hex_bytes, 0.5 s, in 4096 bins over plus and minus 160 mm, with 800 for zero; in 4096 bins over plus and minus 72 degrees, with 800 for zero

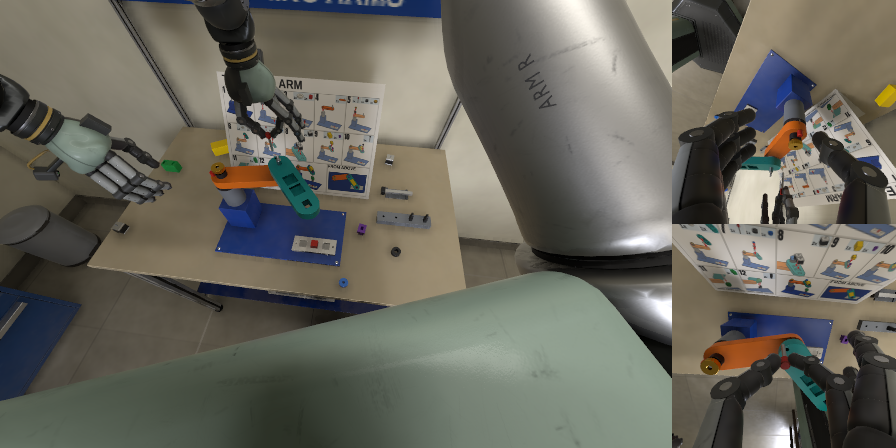R -157 360 456, 4 100 1, 100 -4 4, 6, tips 0 -12 145, 23 78 145, 0 12 146, -23 78 145. L -379 373 332, 37 91 18, -43 0 90, 65, tips 0 42 145, 23 -40 147, 0 -40 147, -23 -40 147. Base. Camera 1482, 0 86 51, 100 0 0

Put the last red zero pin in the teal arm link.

75E84D84C7E37F37FEFFF8008008008008008008008008008008008008008008008008008007B4800800800800800800800800800800800800800800800
